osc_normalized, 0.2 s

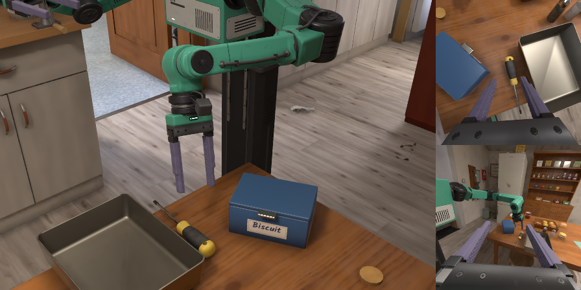R 481 -27 370, -30 95 -10, 95 30 0, 80. L 464 409 121, 18 34 -92, 97 -24 11, 54. Camera 933 982 663, -58 -63 -53, -74 68 0

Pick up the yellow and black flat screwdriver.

[0.000, 0.000, 0.000, 0.000, 0.000, 0.000, -1.00, 0.042, 0.023, -0.115, -0.044, -0.045, 0.134, -0.35]
